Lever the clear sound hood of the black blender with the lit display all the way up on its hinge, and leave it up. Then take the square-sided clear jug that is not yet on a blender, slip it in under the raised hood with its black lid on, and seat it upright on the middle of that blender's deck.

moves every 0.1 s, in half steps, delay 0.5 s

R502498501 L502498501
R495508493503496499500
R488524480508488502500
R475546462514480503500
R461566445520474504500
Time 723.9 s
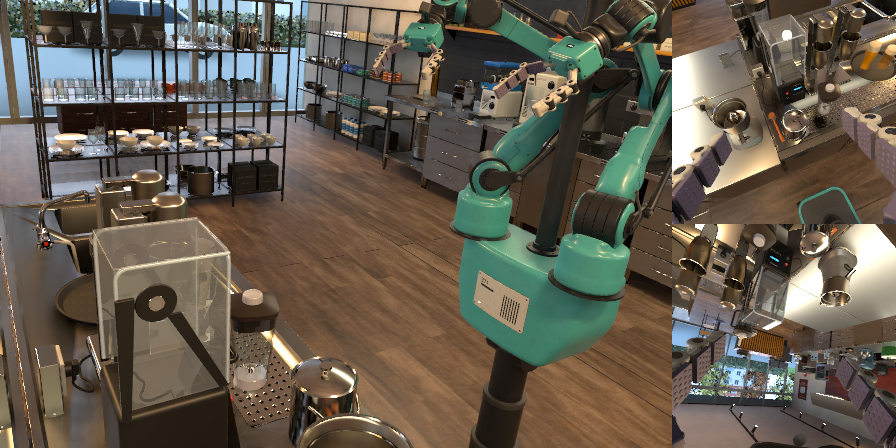C521 R540537600456560433582497443116e666531625 L584537517425563481470492595116e698535600

R451582434526470507500
R448590427527468510500
R447592425527470512500
R447592425527474514500
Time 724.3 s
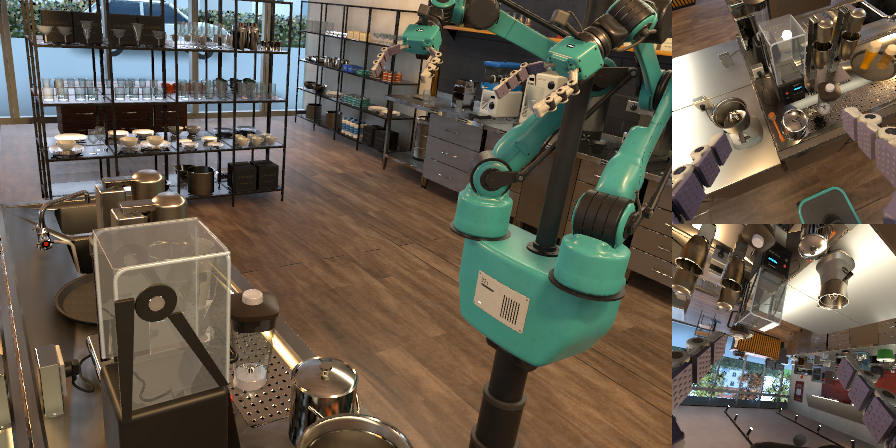C521 R538541597459562433585499447116e665530629 L584537517424563481470492595116e698535600

R448592423526476516500
R447592425525478518500
R447594425524478519500
R447594425523480521489
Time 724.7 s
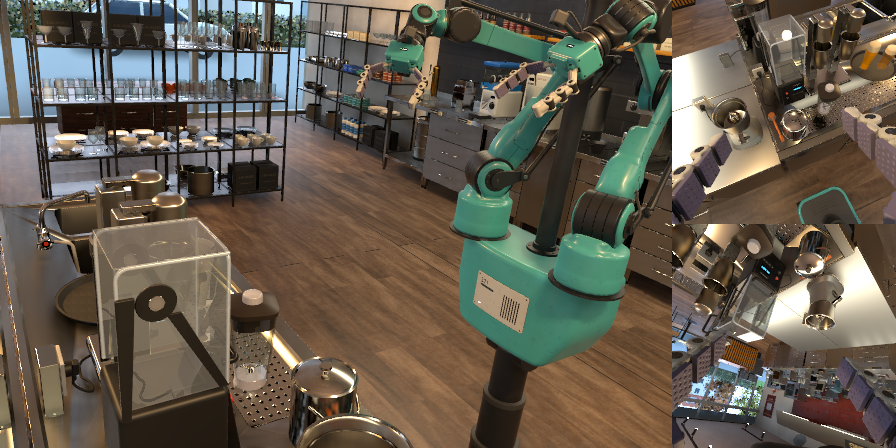C521 R528557584468571437593512466116e655524640 L584537517425563481470492595116e698535600

R445592424522482523500
R445592424522484523477
R447592425521484525500
R447592425520486526479
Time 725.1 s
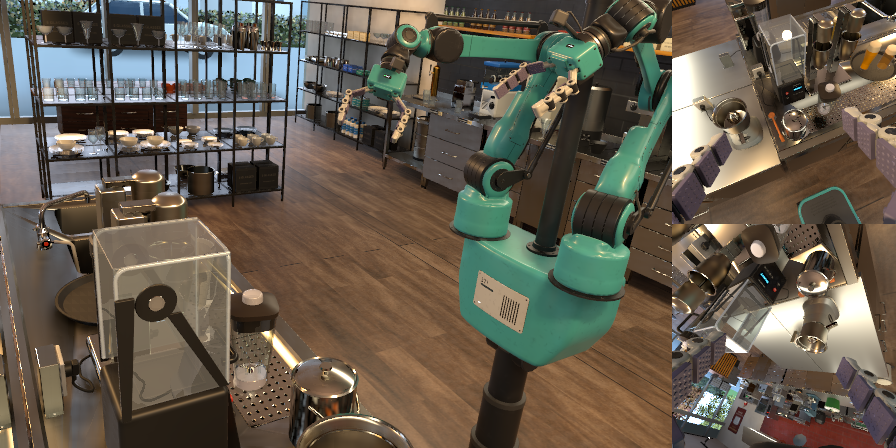C521 R520572572469576443595523480116e640518644 L584537517425563481470492595116e698535600

R446590426518486525500
R446590426517486527487
R444590425516488526500
R445592424515488528487
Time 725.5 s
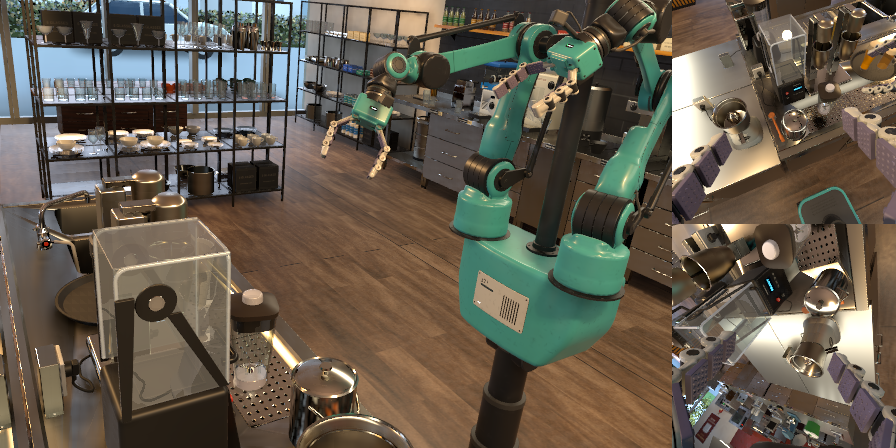C521 R510588559465579449593537493093e624514640 L584537517425563481470492595116e698535600

R445592424515488528500
R445590424515488528487
R444590425513490527500
R446590426512490529487
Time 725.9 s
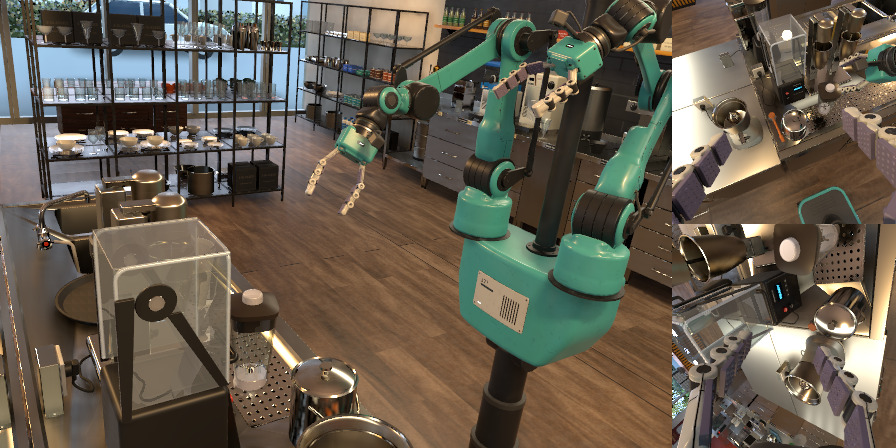C521 R501604546456577454586551505071e608514630 L584537517425563481470492595116e698535600

R446590426512490529500
R446592426512490529500
R446590426510490528500
R446588426510490528500
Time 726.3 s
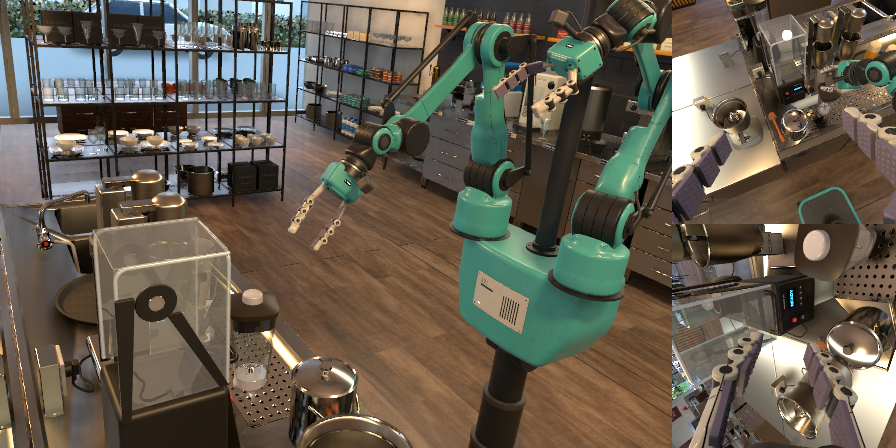C521 R491620533447573457576564515048e591519616 L584537517425563481470492595116e698535600

R453578435509492525500
R463564449507492522500
R477540466504494514500
R490518485
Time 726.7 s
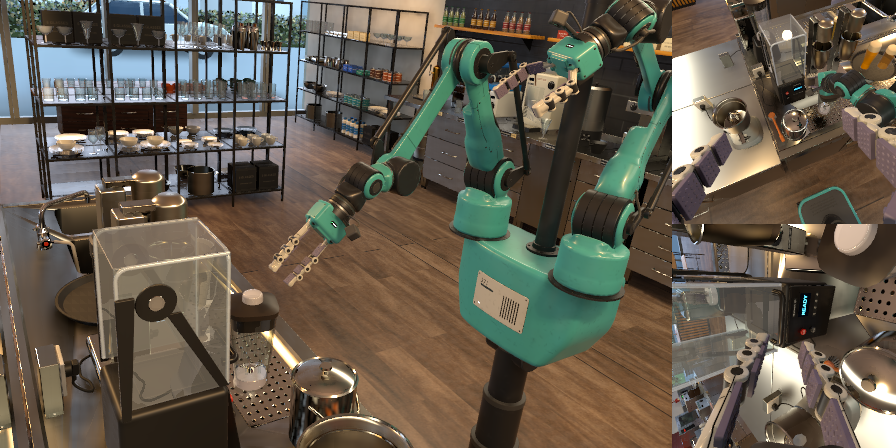C521 R481636520438566458563574524036e577530599 L584537517425563481470492595116e698535600

R497504496501500503500
R501498503
hold
hold
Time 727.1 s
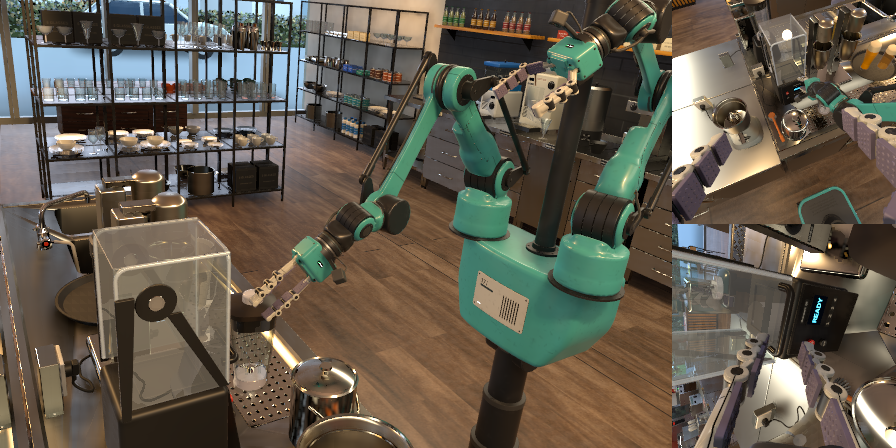C521 R474648510431559458551581530036e568543588 L584537516425563481470492595116e698535601

hold
hold
R503494504
R503492504
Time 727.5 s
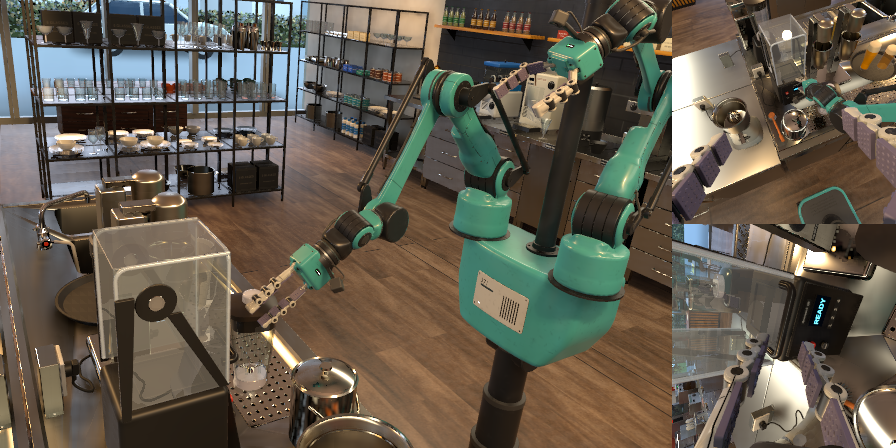C521 R474649509431559458550581530036e568544587 L584537517425563481470492595116e698535601

hold
hold
R501496503
hold
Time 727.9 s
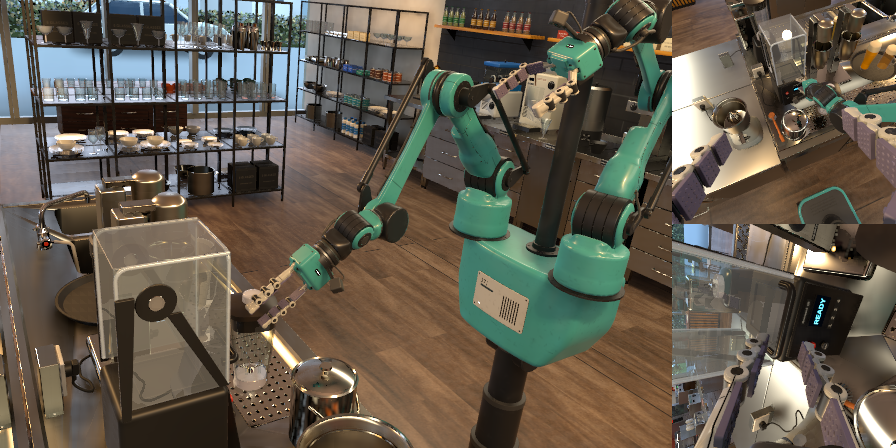C521 R474649509431559458550581530036e568544587 L584537517425563481470492595116e698535601

hold
R489508494
R475520487
R461534479
R455540474500502500500
R457538475
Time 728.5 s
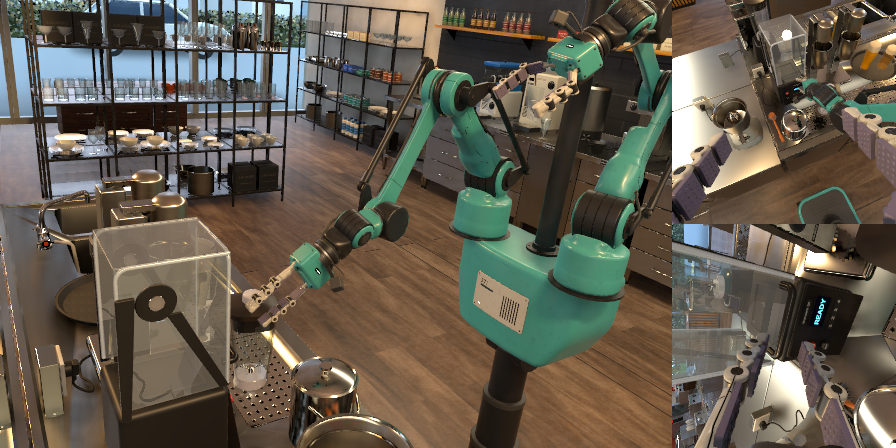C521 R474649509431559458550581530036e568543587 L584537517425563481470492595116e698535601

R462532478
R468526483
R473520486
R477518488
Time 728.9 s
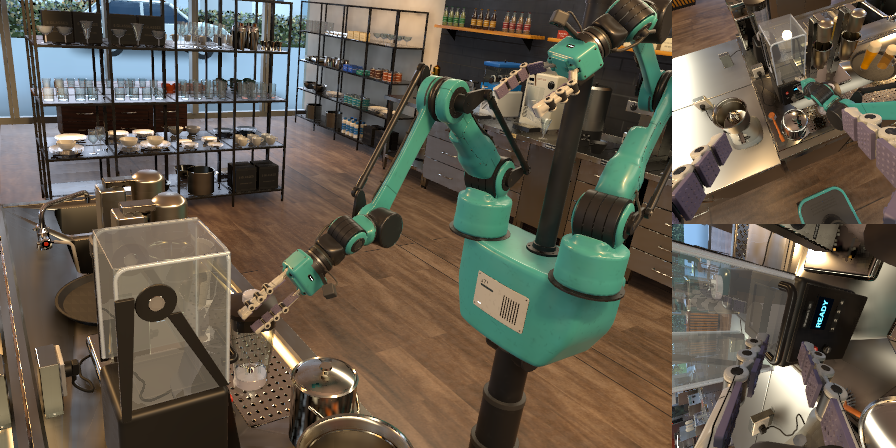C521 R468654506431559458550581530036e564549584 L584537517425563481470492595116e698535600

R479516489
R486510493
R493504496
hold
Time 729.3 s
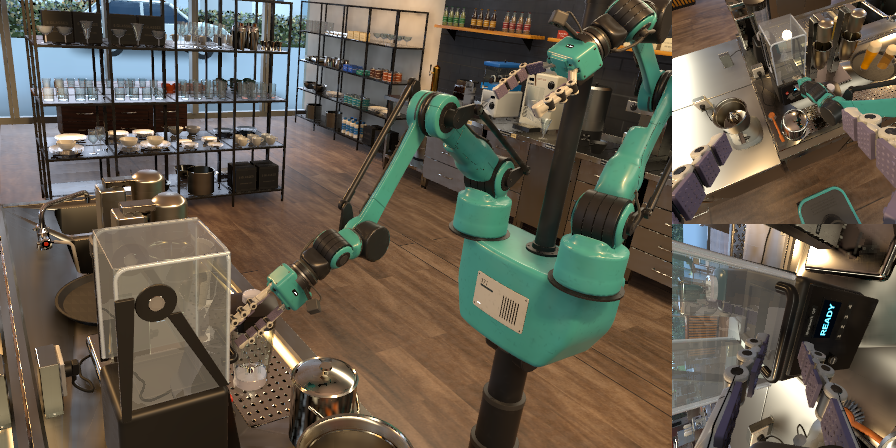C521 R462659502430559459551581530036e560557581 L584537517425563481470492595116e698535601

R501496503500500500464
hold
hold
hold
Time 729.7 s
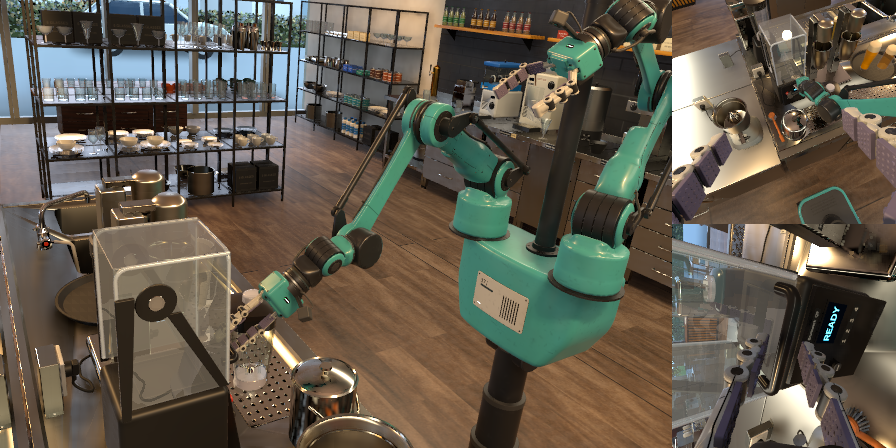C521 R459662500430559459551581530036e558560580 L584537517425563481470492595116e698535601

hold
R504498502
hold
hold
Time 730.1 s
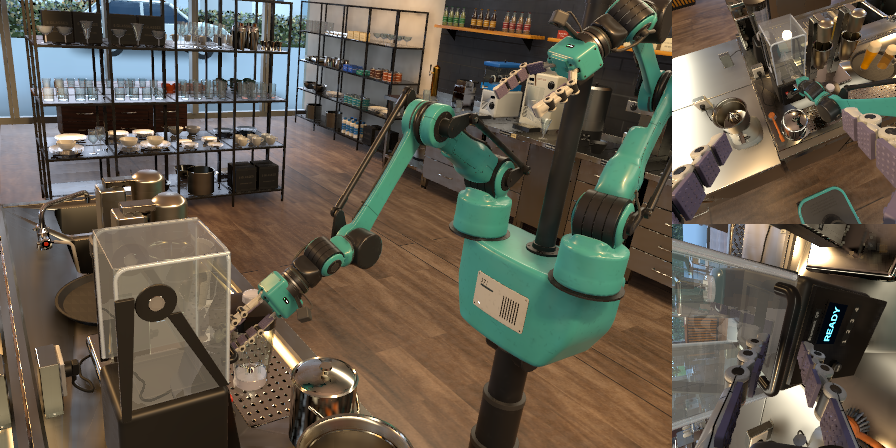C521 R459662500430559459551581530018e558560580 L584537517425563481470492595116e698535601

R512488507
R520476513
R536454521499500502500
R549432528
R557410534497500505500
R558396535 L506496505
R556384532495500504500
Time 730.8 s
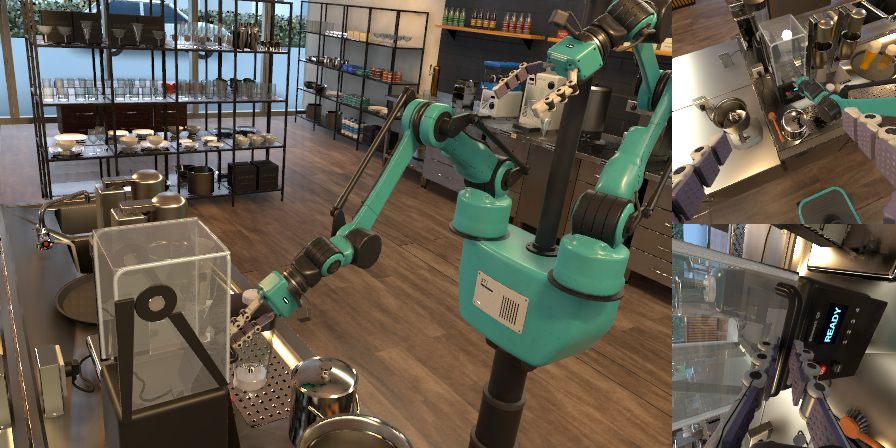C521 R459662500430559459551581530013e559559581 L584537517425563481470492595116e698535601

R549380528495500504500
R540376523
R533374519496500507500
R522370514
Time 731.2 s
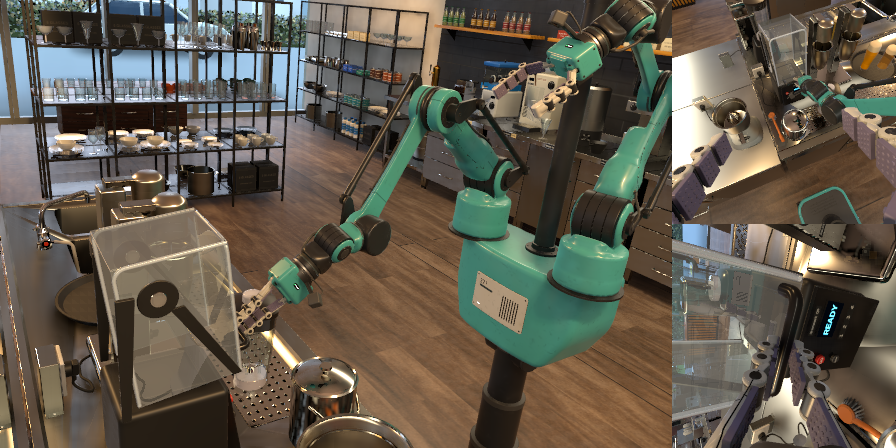C521 R466651505430558459550581530013e565547586 L584537517425563481470492595116e698535601

R514370507495500509500
R505368503
R496370498494500508500
R486370493
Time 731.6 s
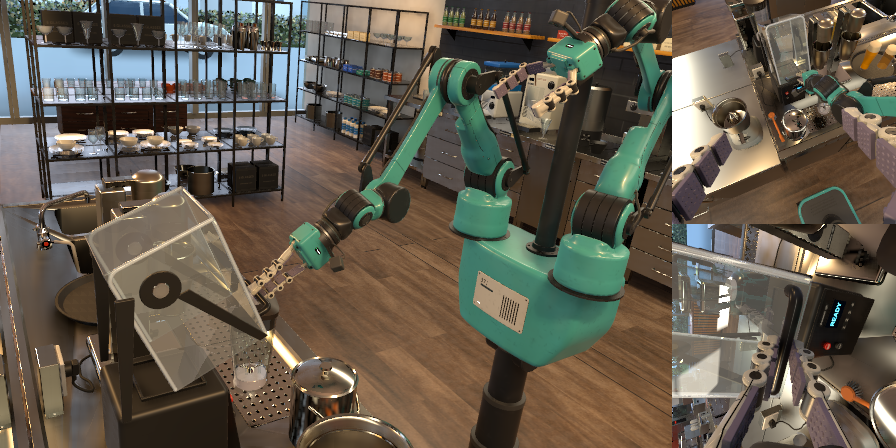C521 R474632510430558458550582530013e576533595 L584537517425563481470492595116e698535600

R480370487495500509500
R471372482
R464374479495500509500
R455378474
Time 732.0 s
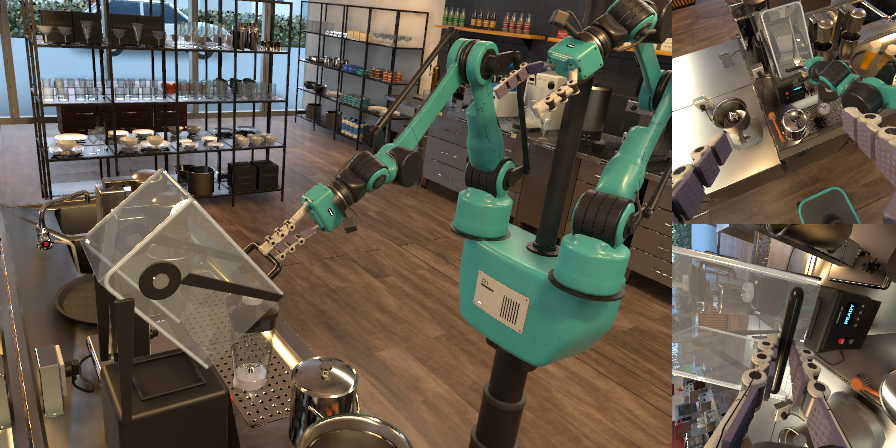C521 R478608512429556458548583528014e585524604 L584537517425563481470492595116e698535600

R448382470
R441386467
R438392463
R437406465
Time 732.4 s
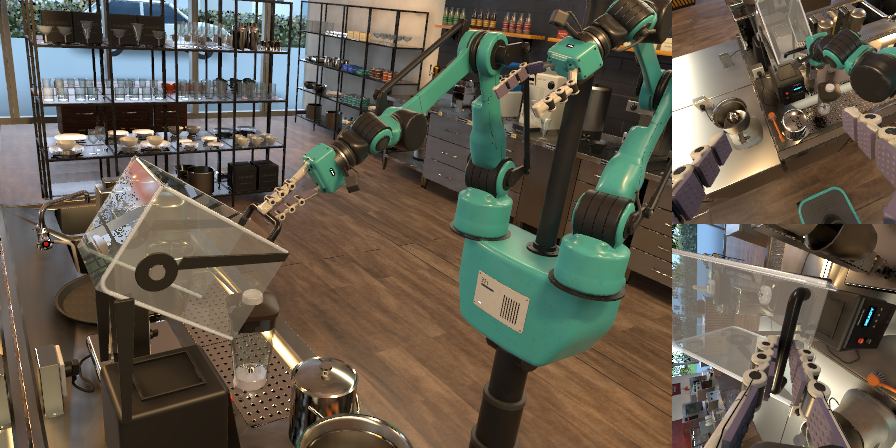C521 R475590510428555458547584528013e590521609 L584537517425563481470492595116e698535600

R443422467
R453442473
R466462480498498504512
R479478489
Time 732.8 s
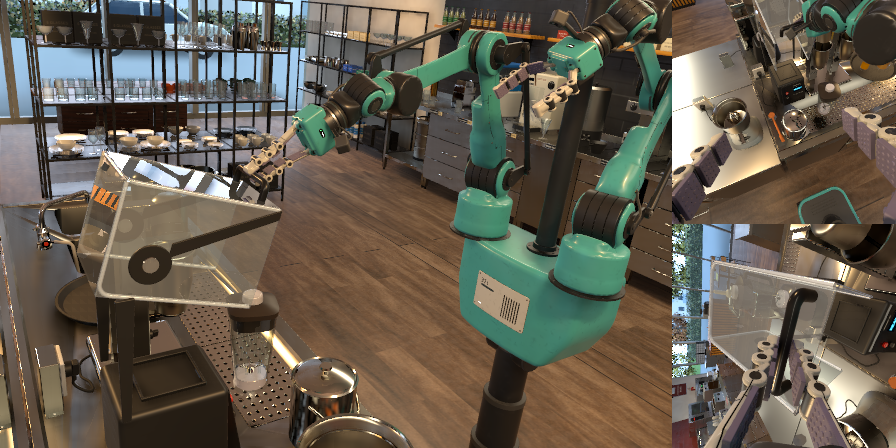C521 R467571505427554457546584527013e587523607 L584537517425563481470492595116e698535600

hold
hold
R504494505
R522484514498500504500
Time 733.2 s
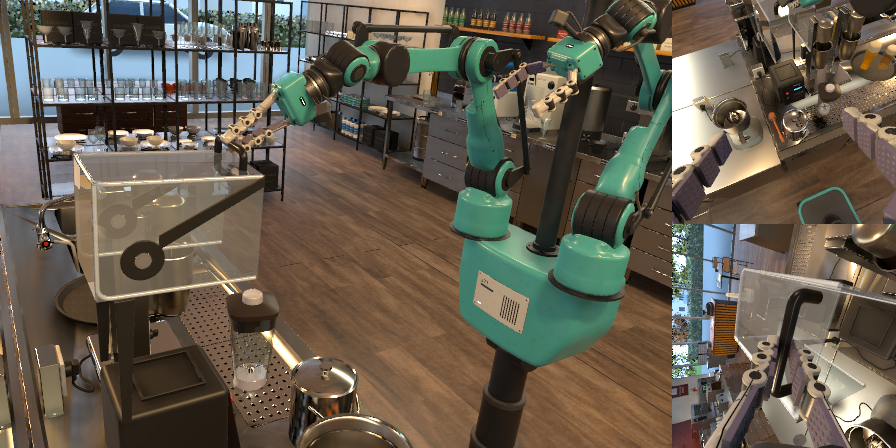C521 R459559500427553457546585526013e581527602 L584537517425563481470492595116e698535600

R541476526497500505500
R558488535493500514500
R567508540489500521490
R560542536483500527500
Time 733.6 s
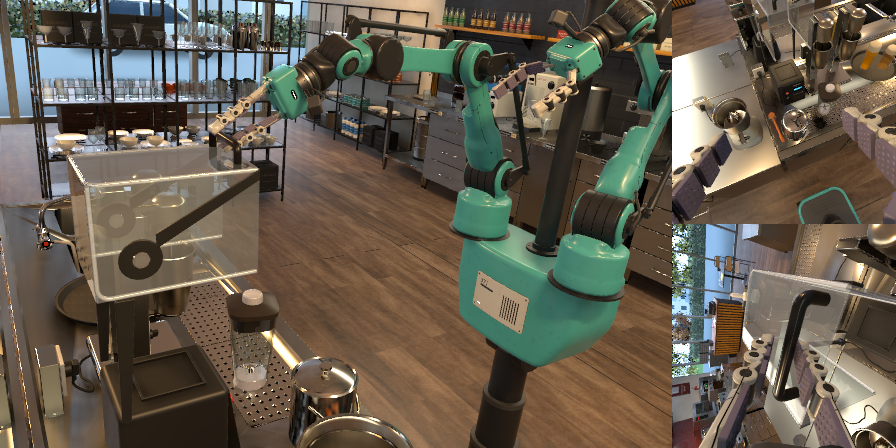C521 R456557499427552456545585526026e580527602 L583537517425563481470492595116e698535600

R545566526482500529481
R511580508482500529500
R483574489484500526500
R455546474489500517500
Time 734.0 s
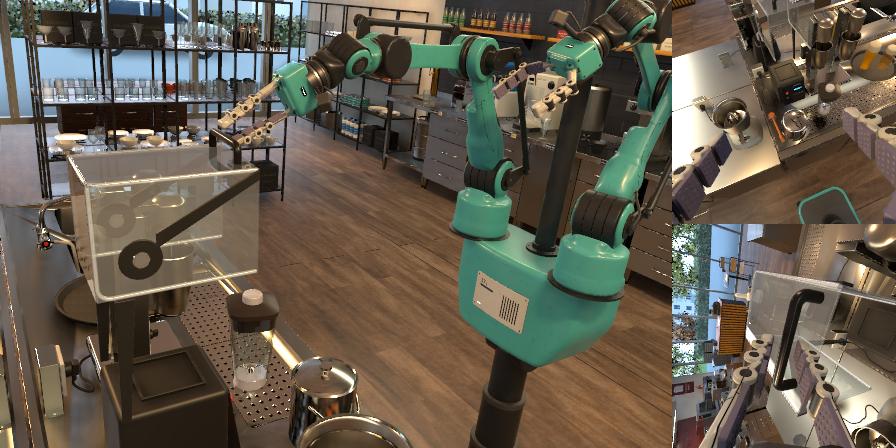C521 R464556503423545455539589523026e588522609 L584537517425563482470492595116e698535600

R440512464494500511500
R439476466497500505500
R444452468
R447438472
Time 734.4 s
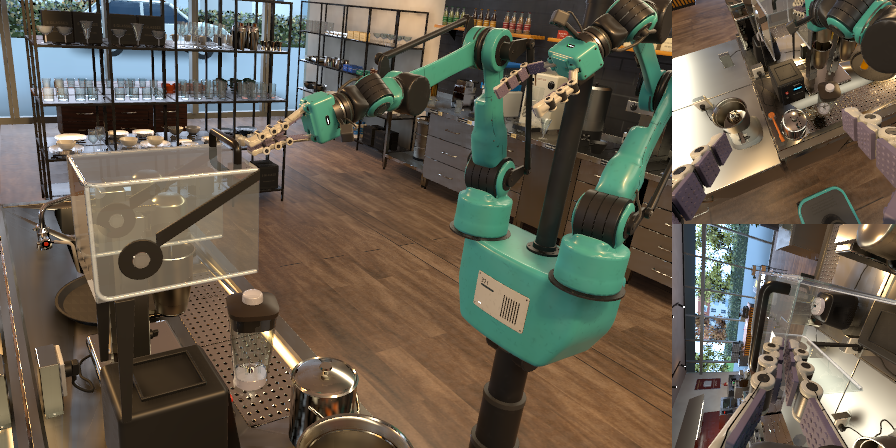C521 R469566506417528451524596514003e590520610 L584537517425563481470492595116e698535600

R445434471
R435434464
R427436459
R421442456
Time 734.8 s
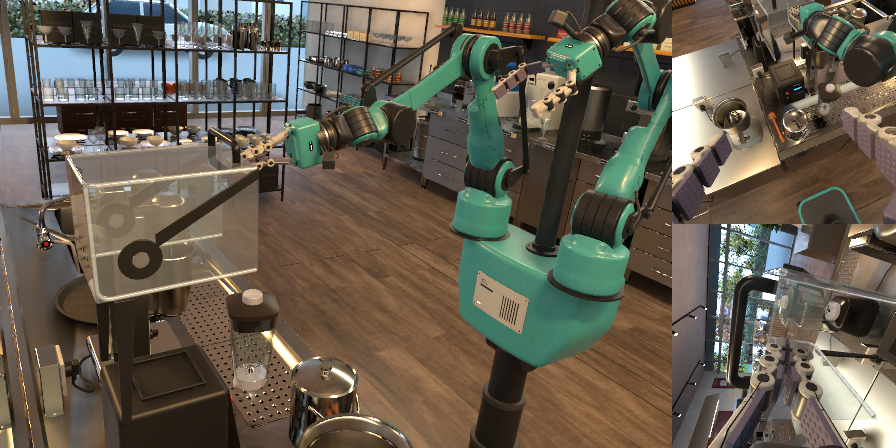C521 R458568500416521450518598511002e583525604 L584537517425563481470492595116e698535600

R421450456
R430460461
R440468468
R454476476
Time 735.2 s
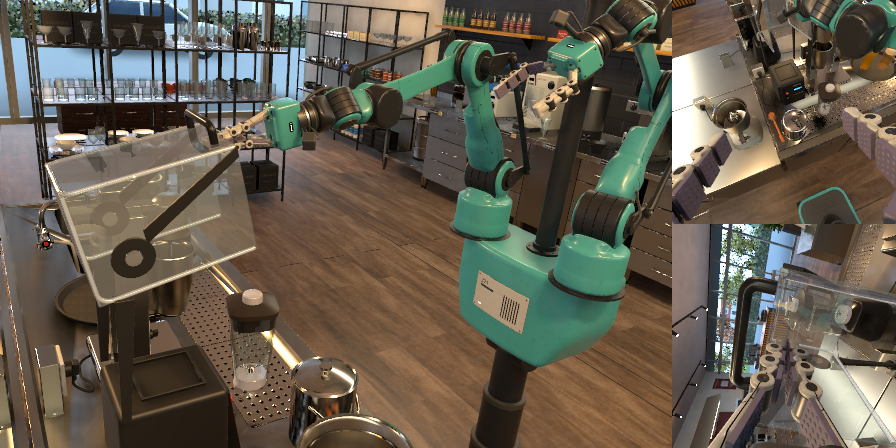C521 R449558494416521450519598511002e577530599 L584537517425563481470492595116e698535600

R465482481
R479488489
R488492496
R497494501
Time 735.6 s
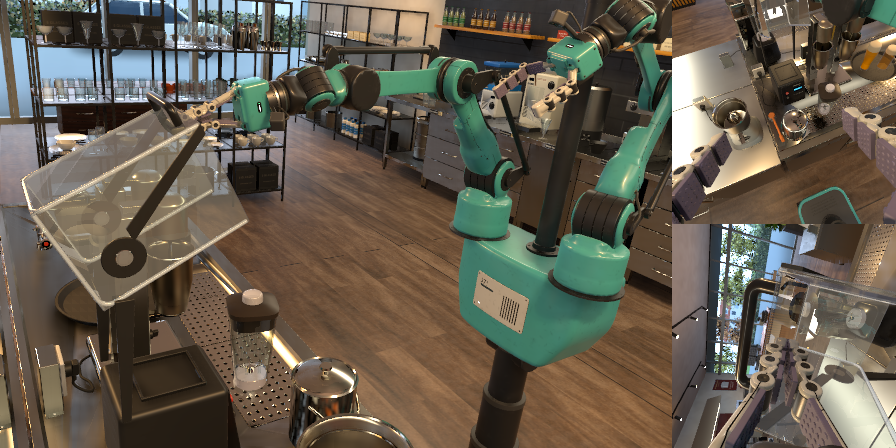C521 R435550486416522450519598511002e567542591 L584537517425563481470492595116e698535600

hold
hold
R519488512
R544484528
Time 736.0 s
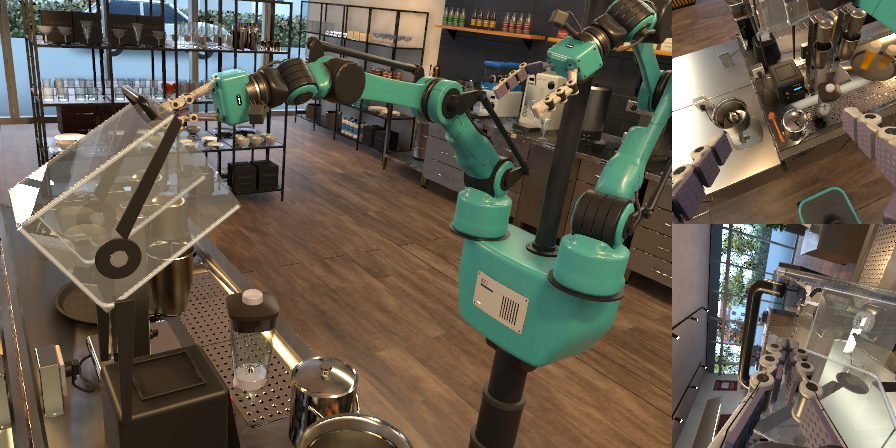C521 R430549483416521450519598511003e562549587 L584537517425563481470492595116e698535600

R578476550504500502500
R603474570510500503500
R615476583520498504500
R614482589529496506500
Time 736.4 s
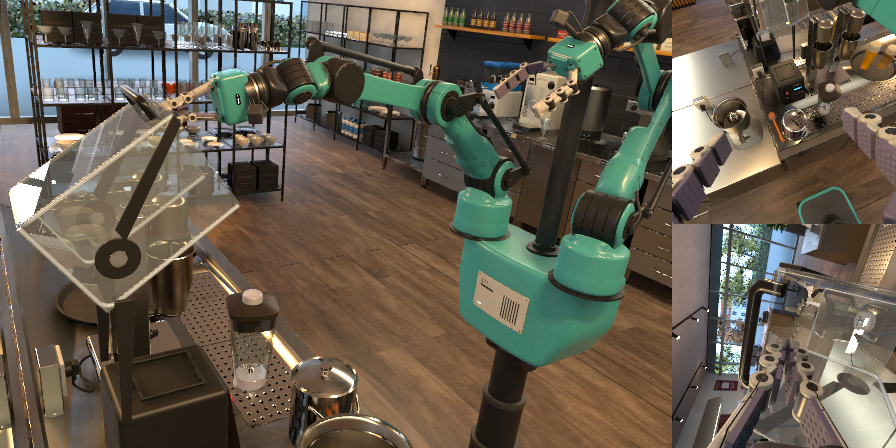C521 R430549483416521450518598511003e562549587 L584537517425563481470492595116e698535600

R607492593536496505500
R602500594539496507523
R598516592544494507500
R594534592546492506540
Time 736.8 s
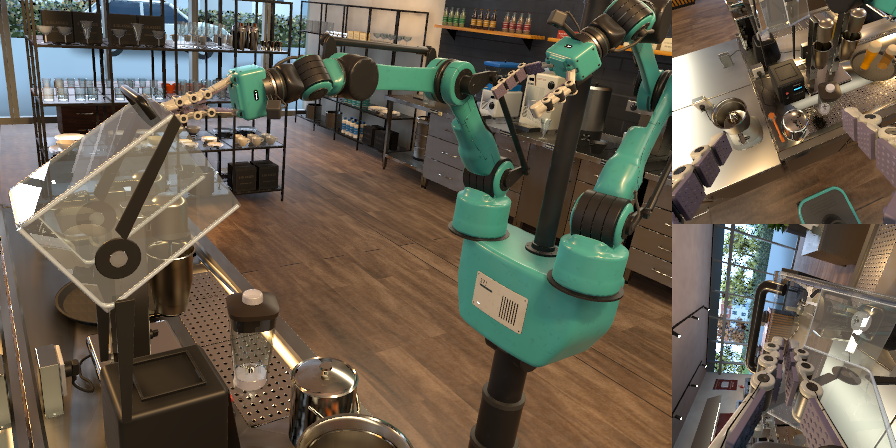C521 R445545493416522451516597515003e576531599 L584537517425563482470492595116e698535601

R586560586546492506540
R572584578546492506540
R555606567545492505500
R542618558544492503533
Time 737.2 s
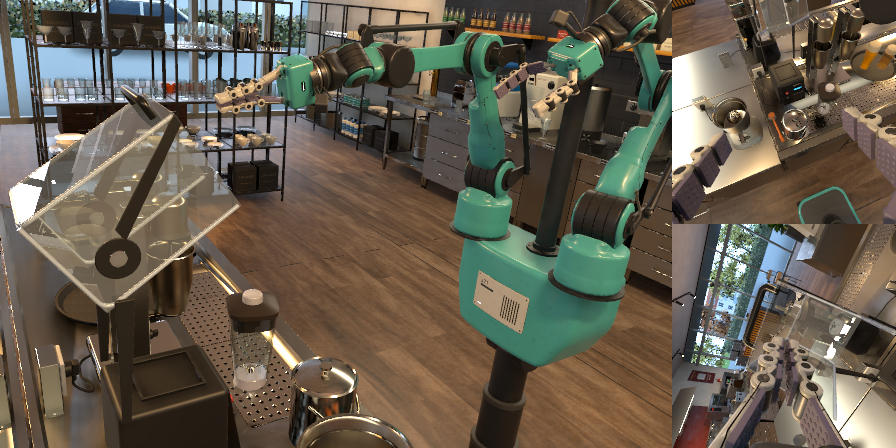C521 R460544506416527453512594533004e592519613 L584537517425563482470492595116e698535600

R535624554542492502500
R533626553540490501534
R533626553540490501500
R534624552541490499500
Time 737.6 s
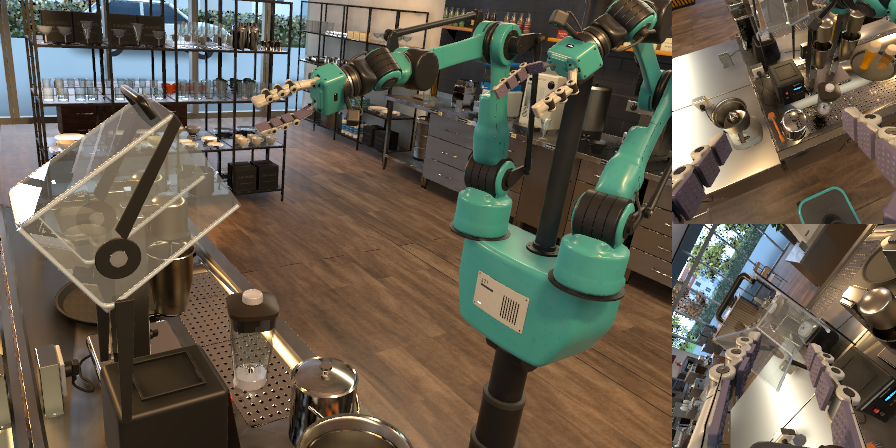C521 R475557522416535458504580559071e602515623 L584537517425563481470492595116e698535600

R534624552539490498500
R532624551539488498500
R532626551539486498500
R532626551539486495500
